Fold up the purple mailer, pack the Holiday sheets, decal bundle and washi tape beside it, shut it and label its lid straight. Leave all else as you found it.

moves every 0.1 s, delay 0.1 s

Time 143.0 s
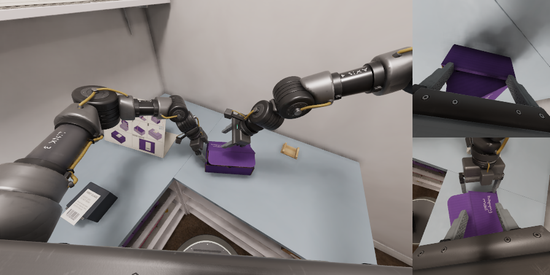C548 R518612348452582530506469595058e604522315 L500649359539592497507500600110e423561334 E503548

hold
hold
hold
R502502502
R502503503
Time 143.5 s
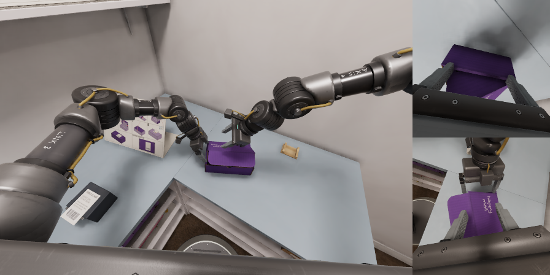C548 R518611348451582530506469595058e604522315 L500649358539592497507500600110e423561334 E503548

hold
hold
hold
R499514494
R498527486
R498535482500501499500
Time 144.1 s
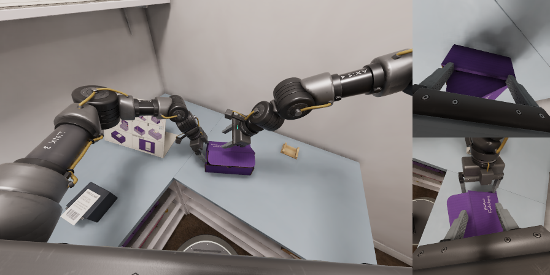C548 R519613347451582530506469595058e604523316 L500649358539592497507500600110e423561334 E503548

R498534484
R499529493
R500523502e505527504
R502519509e507525502
R502518512
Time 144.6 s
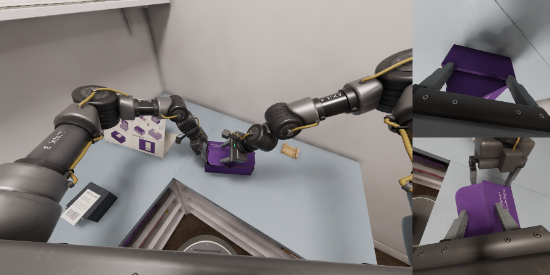C548 R518628341452583531507469595058e603536320 L500648358539592497507500600110e423561334 E503548

R502516516
R501514518
R502510520
R502508520500500500500
R501505515
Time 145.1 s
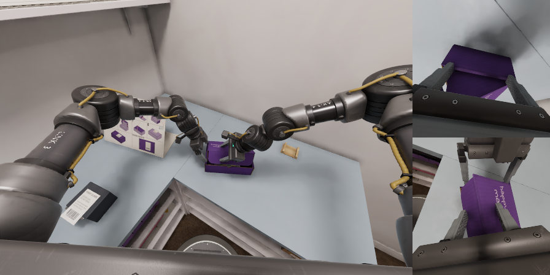C548 R518635347452583530506469595058e604543321 L500648359539592497507500600110e423561334 E503548

R501503508
hold
hold
R500507501
R500514497
R500517494
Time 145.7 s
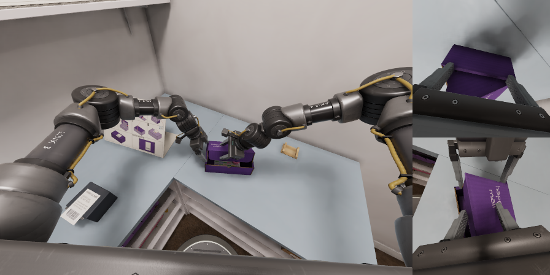C548 R519636350452583530506470595058e604545321 L500648359539592497507500600110e423561334 E503548

R500517491
R499514488
R499512487
R499513489e498508501
R500516492
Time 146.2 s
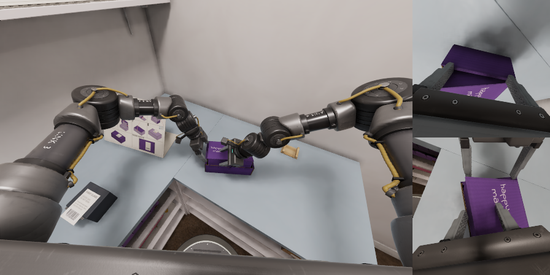C548 R518643344452582531507468595058e604551321 L500648358539592497507500600110e423561334 E503548

R500518496e501518499 Le504506500
R500518500e505525497
R500513501
R501507501
hold
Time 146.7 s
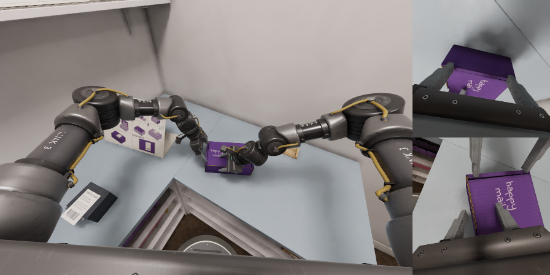C548 R518650342452582530507469595058e605559321 L500649359539592497507500600110e423562334 E503548

hold
L501513500 B500500501
R502502501 B500500503
R503502501499501500500 L502513500 B500500505
R503502501 L503513500 B500500508
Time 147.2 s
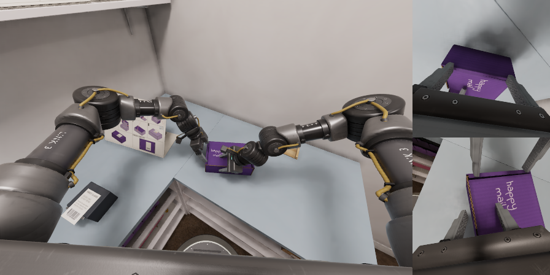C548 R518650342452582531507468595058e606560320 L501649359539592497507500600110e423562334 E503548

R504502501499501500500 L503513500500500502500 B500500511
R504502501499501500500 L504513500500501502500 B500500513
R505502501499502500500 L505513499500501502500 B500500515
R507503500499502500500 L505513499501502502500 B500500518
R509503500499502500500 L507513499501502502500 B500500520
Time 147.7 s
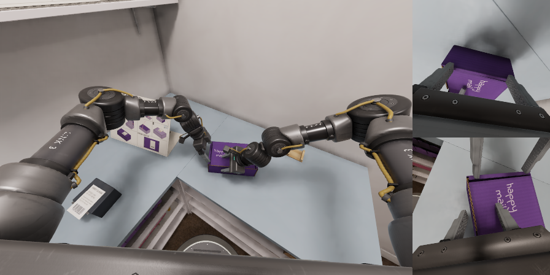C548 R521650341453582532510468594058e608559319 L505649358539592496509501600110e427562335 E503548

R511504499499502500500 L509513499501503503500 B500500522
R513504498498503500500 L511512499501504503500 B500500522
R514504498498504500500 L514512499501505503500 B500500523
R516503498499504500500 L516511499501505502500 B500500524
R517502497499504500500 L518510498501505502500 B500500525
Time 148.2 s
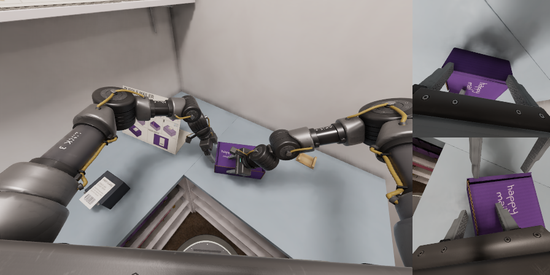C548 R529650340456582535515468594058e614560315 L513649358539592494515501599110e435563335 E503548

R518503496499504500500 L518510498501505502500 B500500525
R518502496499504501500e516499489 L521508498502505502500 B500500525
R519502495499504501500 L523504497502505501500 B500500524
R520502494499505500500 L524500496502505501500 B500500523
R519502494499505500500 L523500495501505500500 B500500522
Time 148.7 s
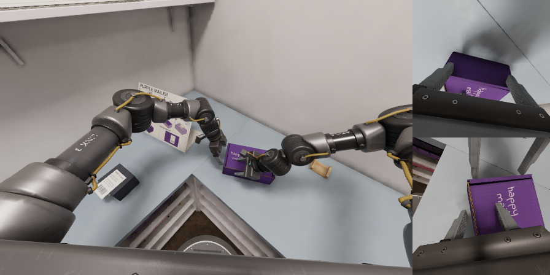C548 R539650336458582538523469592058e623559309 L524652356537593491523501597110e448564333 E503548

R519502494499505500500 L522500496500505500500 B500500521
R519502494500504500500 L521500496500505500500 B500500520
R518502493500504500500 L521500495500504500500 B500500519
R517502493499504500500 L519500495501504500500 B500500517
R515502493499504500500 L518501495500504500500 B500500515
